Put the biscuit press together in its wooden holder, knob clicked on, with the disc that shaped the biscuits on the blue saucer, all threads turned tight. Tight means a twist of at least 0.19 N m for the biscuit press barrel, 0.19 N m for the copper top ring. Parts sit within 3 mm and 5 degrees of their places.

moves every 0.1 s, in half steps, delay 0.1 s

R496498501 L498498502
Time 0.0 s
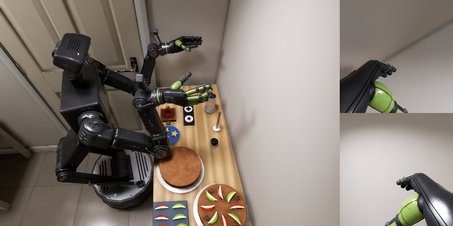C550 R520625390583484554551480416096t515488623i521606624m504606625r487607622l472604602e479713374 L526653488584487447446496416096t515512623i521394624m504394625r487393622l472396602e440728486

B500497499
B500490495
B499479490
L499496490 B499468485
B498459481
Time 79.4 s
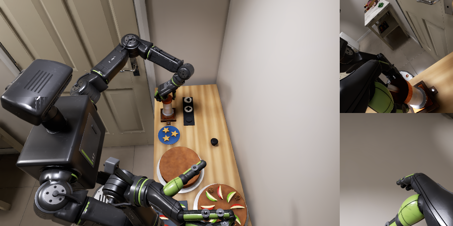C550 R517601287593484533529480407096t515488623i521606624m504606625r487607622l472604602e473689281 L486705444500600501600500503062t515493624i524416625m506417625r490458556l478459552e447638471

L498496498500418500500t500503500r500500505l500501503
L498498500500400498500t500499500r500500504l501503504
L496498499498396498500l501502503e443514535
L496498498498396498500r500500502
L496498498500396498500r500500502
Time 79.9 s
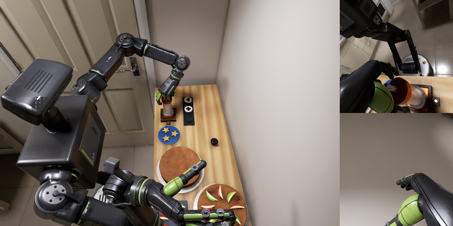C550 R517601287593484533529479407096t515488623i521606624m504606625r487607622l472604602e473689281 L486705444500600501567499575072t515497624i524410625m506409625r490459563l479462557e434642480

L496498498500396500500r500500502l500499501
L498496498498396498500r500500502
L498496498500396498500r500500502l500499501
L498498498500396498500l500500501
L498496498498400498500l500500501
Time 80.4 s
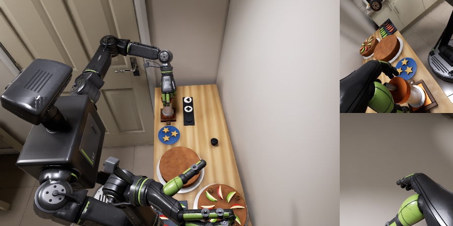C550 R517601287593484533529479407096t515488623i521606624m504606625r487607622l472604602e473689281 L486705444500600501465499594072t515497624i524410625m506409625r490459566l479461559e409651487

L498498498498404500500
L499498496500408500500
L499498496500412498500
L498496498500414498500
L498496498500416498500
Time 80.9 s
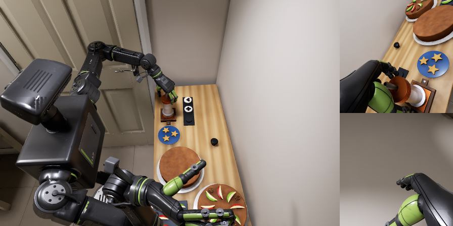C550 R517601287593484533529480407096t515488623i521606624m504606625r487607622l472604602e473690281 L486705444500600501410499543072t515497624i524410625m506409625r490459566l479461559e396656487

L500498500500416498500
L500498500498412498500
L500496498498410498500
L500496498500406500500e591464496
L500496498500398500500e615452487
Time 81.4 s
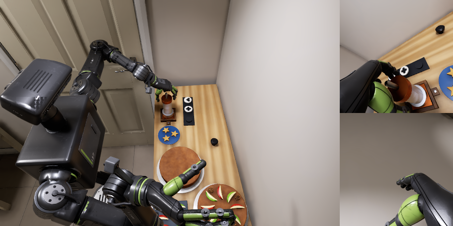C550 R517601287593484533529480407096t515488623i521606624m504606625r487607622l472604602e472690281 L486705444500600500407500464072t515497624i524410625m506409625r490459566l479461559e409651487

L500498498500394500500
L498498500502394500500e624450460
L496496499502418500500
L498494500502460500500
L496498499
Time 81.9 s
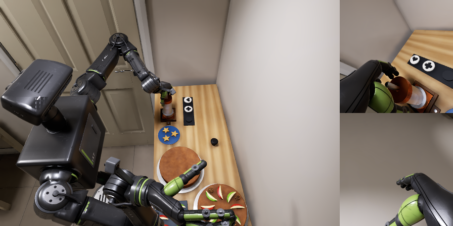C550 R517602287593484533529480407096t515488623i521606624m504606625r487607622l472604602e473689281 L486705443501600501465501406072t515497624i524410625m506409625r490459566l479461559e433642480

hold
hold
hold
hold
L500498498
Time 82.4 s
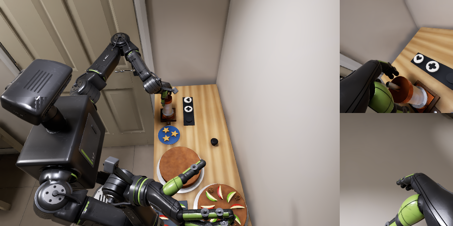C550 R517601287593484533529480407096t515488623i521606624m504606625r487607622l472604602e473689281 L486705444500600501467501406072t515497624i524410625m506409625r490459566l479461559e434642480

hold
hold
hold
Lt500488500i500512500m500512500
hold
Lt500489500i500512500m500512500
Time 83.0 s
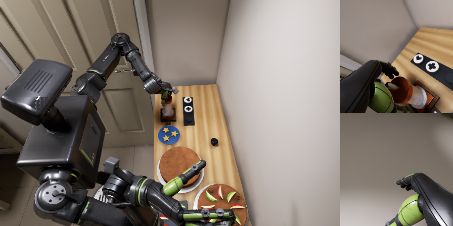C550 R517601287593484533529480407096t515488623i521606624m504606625r487607622l472604602e473689281 L486705444500600501466501406061t515492625i524416626m506415625r490459566l479461559e434642480

Lt500502500i500504500m500512500
Lt500497500i499502500m500501500
L498498498t501487499i499505499m500503499r500500497l500499498
Lt501476497i499508499m500505498l501500497
L498500498500508500500t501477497i499510499m500509498l501499497
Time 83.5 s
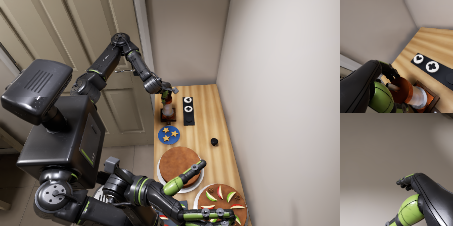C550 R517601287593484533529480407096t515488623i521606624m504606625r487607622l472604602e473689281 L486705444500600501467501406053t515489625i524420625m506421625r490459565l478461558e434642480

L498500498500544500500t502477496i499513498m500511497r500500497l501499497
L498500500500584500500e411524533
L496500499500602502500r500500497l500500498
L496500498500604502500m500511498r500500497l500500498
L496500498500600500500
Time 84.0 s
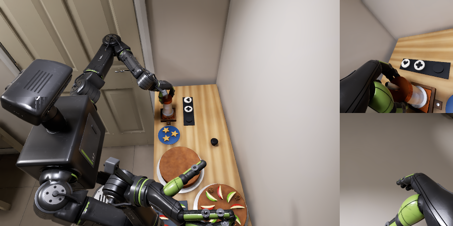C550 R516601287593484533529479407096t515488623i521606624m504606625r487607622l472604602e473689281 L486706444499600500413499450051t516487624i524420625m506421625r490459560l479460554e412650487

L497500496500596500500t500478497r500499497l500499498
L497502496500592500500
L497502496500588500500
L494502497500584502500r499499498l500499499
L494502497500584502500
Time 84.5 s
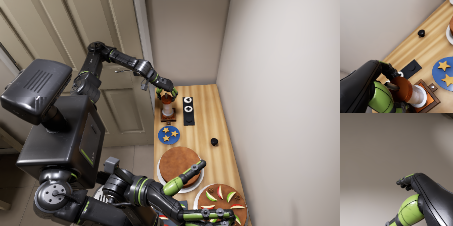C550 R517601287593484533529480407096t515488623i521606624m504606625r487607622l472604602e473690281 L487705444500600501405500532051t514487624i524420625m506421625r490458557l479459552e397657487

L494502497500584502500
L494502497500586502500
L494502497500590502500
L496502498499594504500
L496502499501602504500
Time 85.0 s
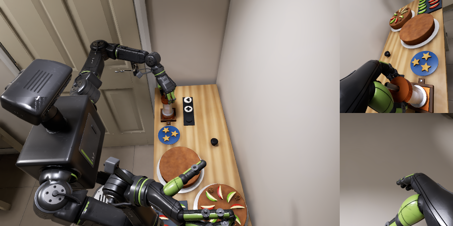C550 R517601287593484533529480407096t515488623i521606624m504606625r487607622l472604602e473689281 L486706444501600501450500587051t514488624i524420625m506421625r490458556l478458551e408652487

L496502499502608502500e597464484
L496502499502610502500
L496500499502608502500
L496502499501608504500e595478464
L496502499501608504500
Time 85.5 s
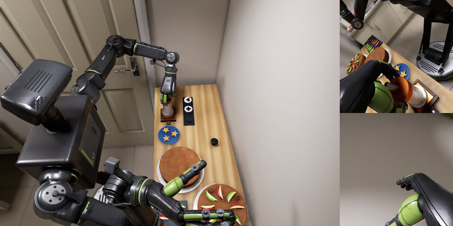C550 R517602287593484533529480407096t515488623i521606624m504606625r487607622l472604602e473689281 L487706444501600500546500589051t514488624i524421625m506421625r490458556l478458551e433645481

L496500499504610502500e578476458
L496500499502598500500
L496500501502558502500e535486476
L496500501502520502500t503477496r500499499
hold
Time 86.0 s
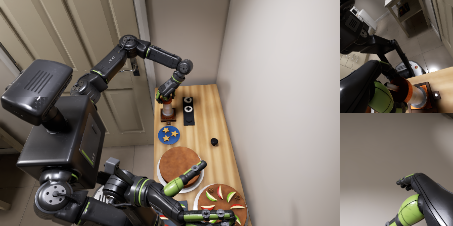C550 R517602287593484533529480407096t515488623i521606624m504606625r487607622l472604602e473689281 L486706443500600500595500532051t514488625i524421625m506421625r490458556l478458551e445641474

hold
L498498500t502483498i499508499m500507498
L498498500t500495500i500502500m500502500
Lt500501500i500499500m500499500
Lt500503500i500496500m500497500
L496498499500498498500t500505500i500494500m500494500r500501501
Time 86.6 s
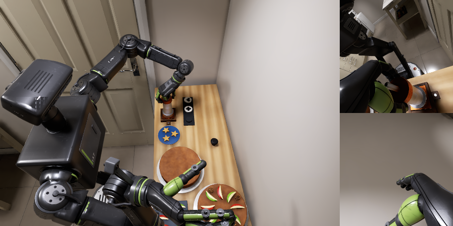C550 R517601287593484533529480407096t515488623i521606624m504606625r487607622l472604602e473689281 L486706444499600500595500532056t514491624i524419625m505420625r490457556l478458551e445641473

L498498500500492498500t500509500i500489500m500488500r500502503l500500503
L498498498500456498500t501506500i500492500m501490500r500502506l501502505
L498498498500416500500m501495500r500500505l500501503
L496498499500396500500t501500500r500501503l501502505e437512534
L496496499500394498500t500499500r500500502
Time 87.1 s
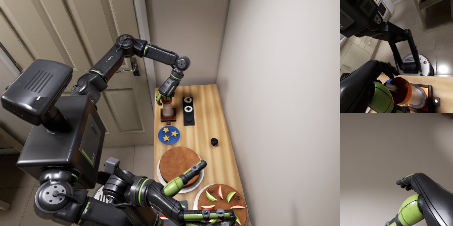C550 R517601287593484533529479407096t515488623i521606624m504606625r487607622l472604602e473689281 L486706444500600501557499582073t515498625i524409625m506409625r490459562l479460557e436643479

L496496498498394498500r500500502
L498498498498392498500r500500502l500500502
L498498498500392498500r500500502l500500501
L499496496500394498500r500500502
L499496496500400498500r500500502
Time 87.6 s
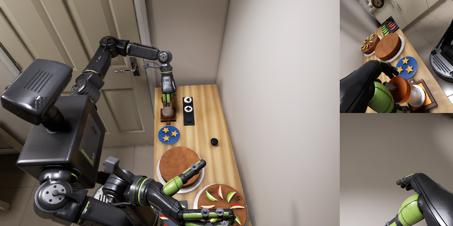C550 R517601287593484533529479407096t515488623i521606624m504606625r487607622l472604602e473689281 L486706444500600501471499596072t515497625i524409625m506410625r490459565l479461559e411651487

L498496498498404498500
L498496498498408498500
L498498498498414500500
L498498498500418500500e474514497
L498498498500418500500
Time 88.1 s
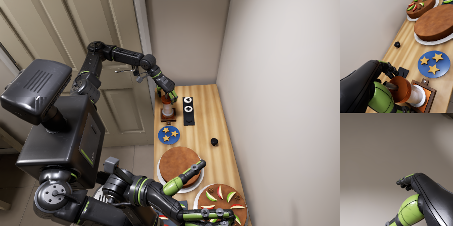C550 R517601287593484533529480407096t515488623i521606624m504606625r487607622l472604602e473690281 L486706444500600501409499542072t515497625i524409625m506410625r490459566l479461559e397657487

L500496498500416498500
L498498498500414498500
L500496498500412498500
L500496500500408498500
L500498500500402498500e602456489
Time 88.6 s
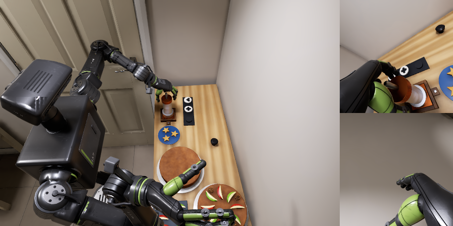C550 R517601287593484533529480407096t515488623i521606624m504606625r487607622l472604602e473690281 L486706444500600501407500463072t515497625i524409625m506410625r490459566l479461559e407653487

L500498498498394500500
L500496498500392500500
L498498498502402500500e610462464
L496496498502440500500
hold
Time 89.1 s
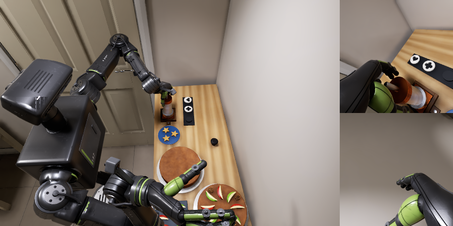C550 R517602287593484533529480407096t515488623i521606624m504606625r487607622l472604602e473689281 L487706444501600501466501406072t515497625i524409625m506410625r490459566l479461559e433643480

hold
hold
hold
Li500502500m500501500
L500500498t500489500i500513500m500512500
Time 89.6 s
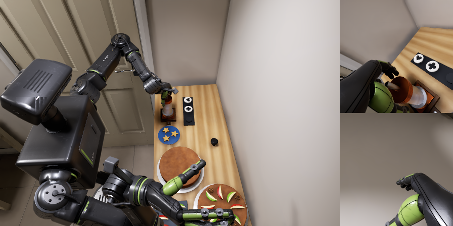C550 R517601287593484533529480407096t515488623i521606624m504606625r487607622l472604602e473689281 L486706444500600501467501406072t515497625i524410625m506410625r490459566l479461559e434643480

hold
Lt500489500i500513500m500512500
Lt500501500i500501500m500508500
Lt501487499i499506500m500506499r500500499l500500499
Lt502471495i498513498m499511497r500500497l500500497
Lt503458489i498519496m499517494l501500497
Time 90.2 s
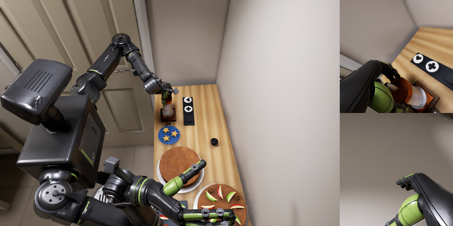C550 R517601287593484533529480407096t515488623i521606624m504606625r487607622l472604602e473689281 L486706444500600501467501406052t515489625i524421625m506421626r490459565l478461558e434643480

L498496498500508500500t503460489i498519496r500500497
L498498498500546500500t503459488i498523495m500521493r500500497l501499498
L498498500500584500500l501499498
L496498499500600502500r500500497l500500498
L496500499500602502500m500520494r500500497l500500498
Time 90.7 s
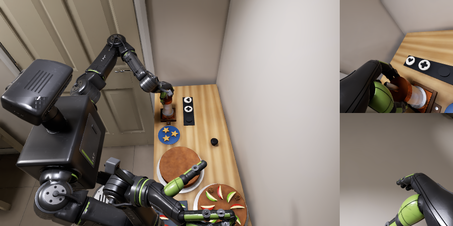C550 R517601287593484533529479407096t515488623i521606624m504606625r487607622l472604602e473689281 L486706444499600500424500435051t515487625i524421625m506421625r490459561l479460555e418648486

L496500498500600500500
L496500498500594500500r500499497l500499498
L496500498500588500500
L496500498500584502500
L496500498500582502500r500499499l500499499e482512496
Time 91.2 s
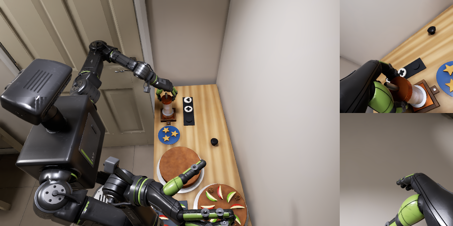C550 R517601287593484533529480407096t515488623i521606624m504606625r487607622l472604602e473690281 L486706444500600501400500508050t515487625i524421625m506421625r490459557l479459552e397656487

L496500498500582502500
L494500497500584502500
L494500497500586502500r499499499
L496500498500590502500
L496500498502594502500
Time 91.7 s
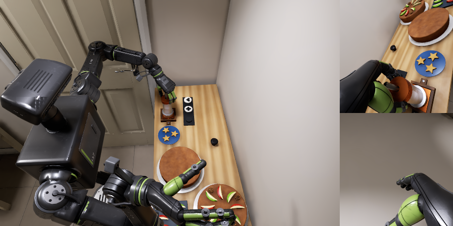C550 R517601287593484533529480407096t515488623i521606624m504606625r487607622l472604602e473690281 L486706444501600500435500576051t515487625i524421625m506421625r490458556l478458551e403654487

L496500498502600502500
L496500498502606502500e599464485
L498500498502610502500
L498500500504608502500e603468469
L498500500502594500500
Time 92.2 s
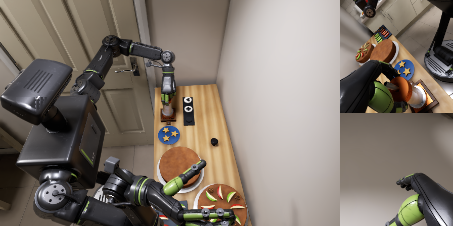C550 R517601287593484533529480407096t515488623i521606624m504606625r487607622l472604602e473689281 L486706444500600500535500594051t515487625i524421625m506421625r490457556l478458551e428645482

L496498499502580500500
L496498499502564500500
L498500500502550500500e539486479
L498500502502538500500
L498500502502530500500
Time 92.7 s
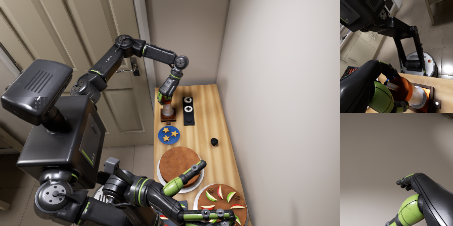C550 R517601287593484533529480407096t515488623i521606624m504606625r487607622l472604602e473689281 L486706443500600500578500563050t518487625i523421625m506422625r490457556l478458551e440642477

L496500499502518500500t498459488
hold
Lt496459488
hold
L498498500500500500500
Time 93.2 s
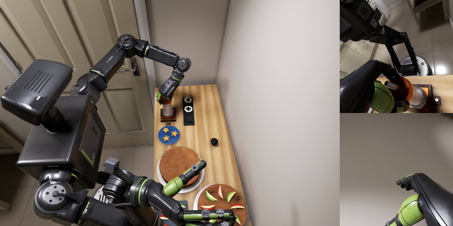C550 R517601287593484533529480407096t515488623i521606624m504606625r487607622l472604602e473689281 L486706443500600500584500555050t519487625i523421625m506422625r490457556l478458551e441642476

hold
Lt495459488
hold
Lt497463490i499520496m500517495
Lt498483497i500509499m500508498
